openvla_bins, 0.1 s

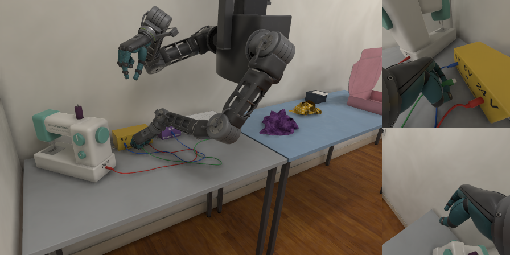R -194 -169 837, -16 97 21, -59 7 -80, 10, tips 15 29 125, 15 65 125, 6 43 74, -10 40 66. L -259 101 1297, -21 69 69, 86 -20 46, 3, tips 18 -34 106, 18 -58 108, 7 -45 63, -10 -43 56. Base. Camera 1443, 1 -92 -40

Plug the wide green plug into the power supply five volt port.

128 128 128 128 128 128 28 128 128 128 128 128 128 128 128 128 128 128 128 126 127 130 128 128 128 0 128 128 128 128 128 128 128 128 128 128 128 128 128 128 128
